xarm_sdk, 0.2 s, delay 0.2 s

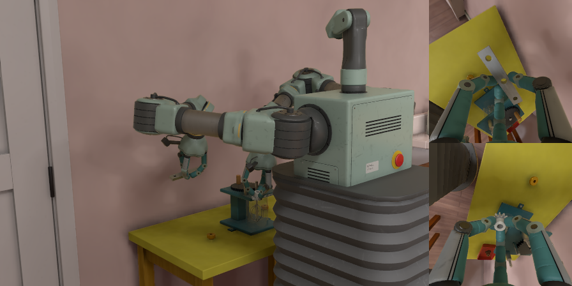R 388 -5 162, 20 -2 -98, 97 -12 21, 16, tips 0 -17 146, 13 8 146, -13 7 146. L 584 119 208, 37 -7 -93, 93 0 37, 17, tips 0 23 147, 10 -9 145, -10 -9 144. Base. Camera -829 1146 661, 76 -62 -20, -63 -77 -3
right.set_servo_cartesian([388.1, -5.1, 162.2, 168.2, -0.2, 82.9])
right.set_gripper_position(94)
right.move_thumb(0.0, -17.4, 146.4)
right.move_index(13.3, 8.0, 145.9)
right.move_middle(-12.7, 7.4, 145.7)
left.set_servo_cartesian([583.6, 118.6, 208.0, 158.0, 3.5, 88.7])
left.set_gripper_position(101)
left.move_thumb(0.0, 23.5, 146.6)
left.move_index(9.7, -8.6, 144.6)
left.move_middle(-9.6, -8.6, 144.4)
base.move(0.0, 0.0, 0.0)

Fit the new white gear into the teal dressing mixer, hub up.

right.set_servo_cartesian([450.0, -59.9, 218.8, 171.0, 0.1, 88.1])
right.set_gripper_position(4)
right.move_thumb(0.0, -9.6, 143.0)
right.move_index(3.4, 2.7, 141.2)
right.move_middle(-3.9, 2.3, 141.3)
left.set_servo_cartesian([583.6, 118.5, 208.1, 158.0, 3.5, 88.7])
left.set_gripper_position(14)
left.move_thumb(0.0, 13.8, 142.8)
left.move_index(4.6, -3.0, 141.3)
left.move_middle(-4.6, -2.8, 141.2)
